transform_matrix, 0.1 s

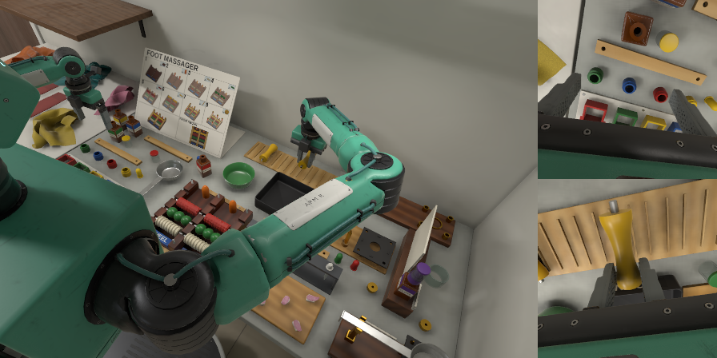R 725 -257 80, 0 0 -100, -14 -99 0, 29. L 534 456 127, 0 0 -100, 0 -100 0, 110. Base. Camera -32 -397 780, 65 23 -73, 39 -92 6
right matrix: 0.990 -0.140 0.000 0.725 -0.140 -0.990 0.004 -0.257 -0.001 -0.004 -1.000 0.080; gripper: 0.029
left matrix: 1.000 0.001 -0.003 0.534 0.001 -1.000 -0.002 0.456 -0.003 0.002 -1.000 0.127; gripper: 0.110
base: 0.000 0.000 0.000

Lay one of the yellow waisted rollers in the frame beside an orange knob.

right matrix: 0.995 -0.097 0.001 0.718 -0.097 -0.995 0.012 -0.254 0.000 -0.012 -1.000 0.131; gripper: 0.001
left matrix: 1.000 0.001 -0.002 0.534 0.001 -1.000 -0.002 0.457 -0.002 0.002 -1.000 0.127
